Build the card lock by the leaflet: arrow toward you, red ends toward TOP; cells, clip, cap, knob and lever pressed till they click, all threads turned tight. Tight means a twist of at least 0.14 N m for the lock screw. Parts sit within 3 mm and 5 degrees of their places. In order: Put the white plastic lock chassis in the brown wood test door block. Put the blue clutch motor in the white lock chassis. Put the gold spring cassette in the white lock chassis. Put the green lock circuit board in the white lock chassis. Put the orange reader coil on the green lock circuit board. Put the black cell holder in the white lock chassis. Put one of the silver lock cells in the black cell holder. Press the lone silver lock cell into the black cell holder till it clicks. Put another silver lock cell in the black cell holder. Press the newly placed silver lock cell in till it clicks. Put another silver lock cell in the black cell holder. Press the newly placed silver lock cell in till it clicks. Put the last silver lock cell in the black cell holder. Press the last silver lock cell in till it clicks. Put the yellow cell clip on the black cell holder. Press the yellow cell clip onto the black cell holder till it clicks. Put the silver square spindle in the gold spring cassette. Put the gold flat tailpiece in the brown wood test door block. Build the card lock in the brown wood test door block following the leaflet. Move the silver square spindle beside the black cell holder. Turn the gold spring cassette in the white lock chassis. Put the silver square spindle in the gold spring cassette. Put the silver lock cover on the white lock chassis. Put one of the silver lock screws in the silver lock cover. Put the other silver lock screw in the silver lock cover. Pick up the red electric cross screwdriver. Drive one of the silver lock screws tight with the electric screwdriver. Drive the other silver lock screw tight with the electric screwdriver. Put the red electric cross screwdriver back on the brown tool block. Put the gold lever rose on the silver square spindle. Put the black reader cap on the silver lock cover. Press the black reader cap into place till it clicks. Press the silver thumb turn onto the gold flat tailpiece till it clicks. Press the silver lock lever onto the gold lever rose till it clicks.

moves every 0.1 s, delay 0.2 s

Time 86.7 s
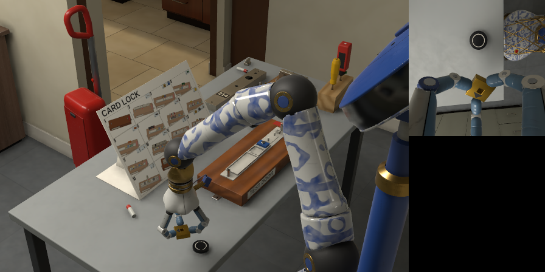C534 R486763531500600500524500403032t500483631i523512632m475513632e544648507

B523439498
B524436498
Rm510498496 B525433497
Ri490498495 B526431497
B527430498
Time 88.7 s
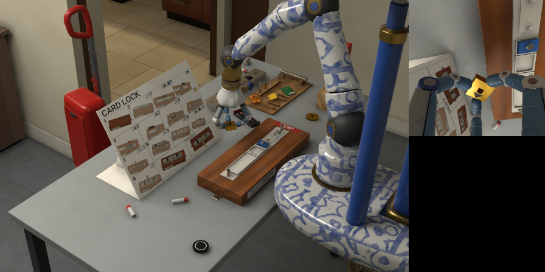C534 R520763653500600500522500402032t500483632i523512632m475513632e578648627

hold
hold
hold
hold
hold
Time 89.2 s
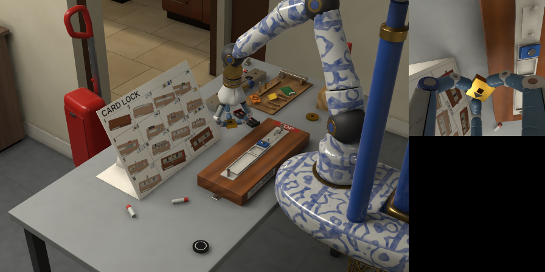C534 R521763654500600500522500402032t500483632i523512632m475513632e578648628

R503500496500511500500
R506501493500523500500
R508502492500528500500
R507502493500528501500
R506501494500528500500
R505500495500529500500
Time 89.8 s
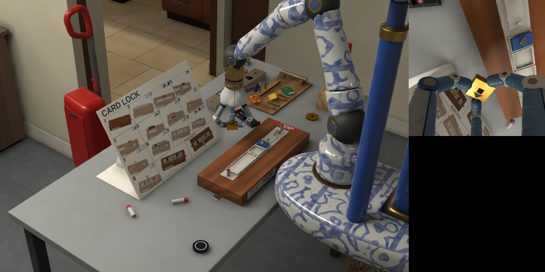C534 R523764651500600500491500400032t500483632i523512632m475513632e578646624

R505501494499528500500m511498495
R505501495500528500500
R504501495500528500500
R504501495500528500500
R505501495500528500500
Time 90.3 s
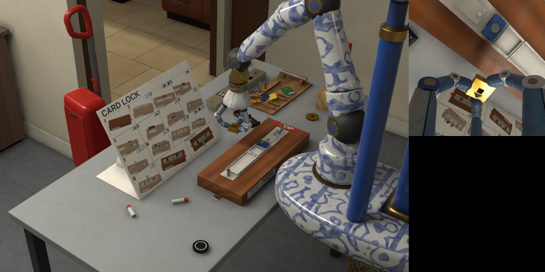C534 R526764649500600500443500418032t500483632i523512632m475514632e577644619

R505501495500528501500
R504501495500528501500
R504501496500529500500
R504500496499528500500t500500499
R504500496499528500500
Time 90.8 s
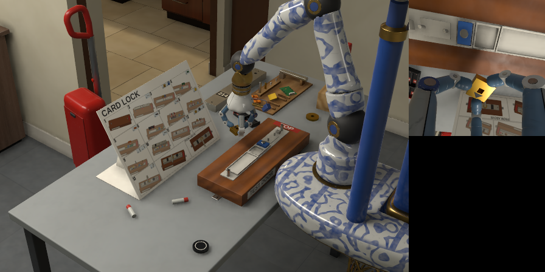C534 R528765646499600500410500457032t500483632i523512632m475514632e576643616

R504501496500528500500
R504501496500528500500t500501500
R504501495500528500500
R504501495500528500500
R504501496500528500500
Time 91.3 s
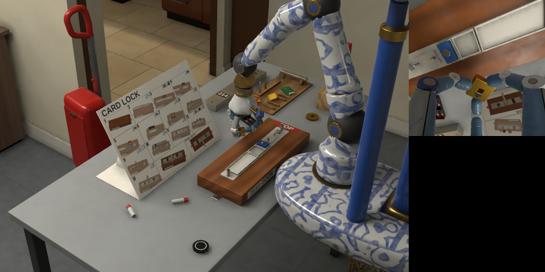C534 R530766644500600500400500507033t500482631i523512632m475514632e575642612

R504500496500528501500
R504501496500528501500
R504501496500529500500
R504501495500528500500
R504501495500528500500
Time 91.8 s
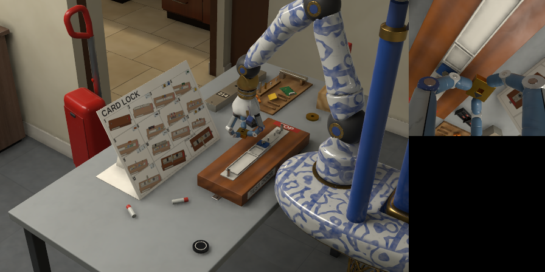C534 R532767642499600500416499555033t500483631i523512632m475514632e574641609

R505501496500528500500
R504501496500528500500m511499495
R504501495500528500500
R504501495500529500500t500500501
R504501495500528500500
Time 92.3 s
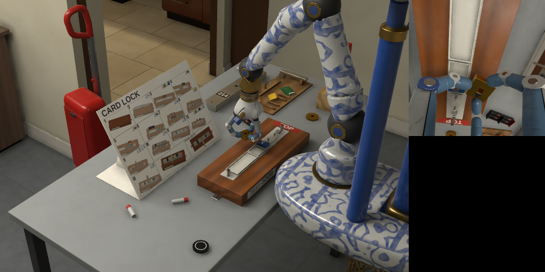C534 R534767640500600501454500589033t500483631i523512632m475514632e574641606

R504501495500528500500
R505502495500528500500t500500499
R505502495500528500500
R505502495500528500500i489499495m510498495
R505502495500528500500t500503498i492496496m508496497
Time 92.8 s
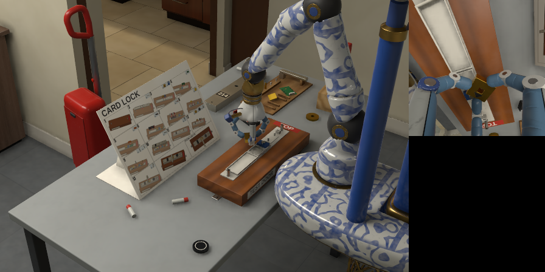C534 R537768637501600500509500600033t500482632i523512632m475514632e574640604

R506502494500528500500
R506503493500528500500
R507506493500524500500i492498496
R506509493500518500500m508497496
R504506496500510500500
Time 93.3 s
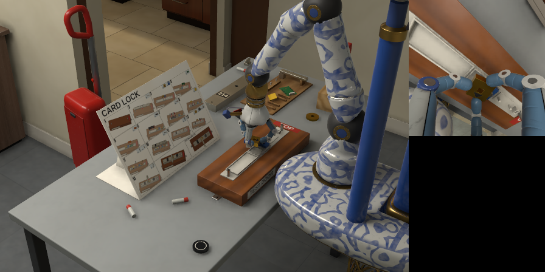C534 R539770634501600500552499586032t500483631i523511632m475513632e573640602

hold
hold
hold
R500502501499500500500
R500505502498500499500i491498496
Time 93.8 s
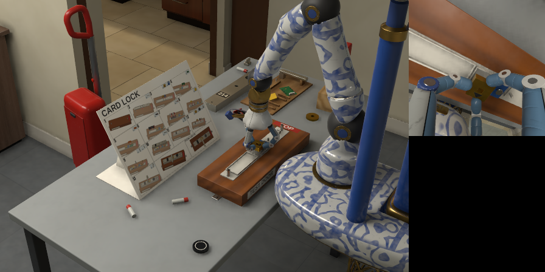C534 R541772632501600500562499578032t500483631i524511632m475513632e572640602

R499507502
R499506502498500499500
R500506501
R500507501t500502499
hold
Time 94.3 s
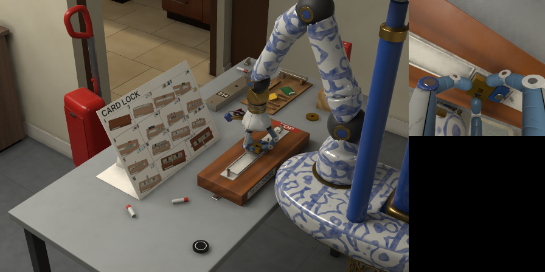C534 R541775633502600497562501578032t500483631i524511632m475513632e569642605

R500501500m509498496
hold
Ri491499496
R500500500t500501499i493499497m507498497
Rt500501500i498500499m502499499
Rt500499500i501500500m499500500
Rt500498500i501501500m499501500
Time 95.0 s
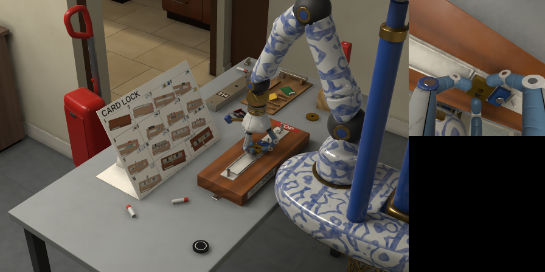C534 R541776633502600497562501578032t500483631i524512632m475513632e568643606

Rt500498500i502501500m498501500
Rt500497500i502502500m498502501
Rt500492501i505503503m495503505
Rt500489502i505504504
Rt500490502i505504504m498502502
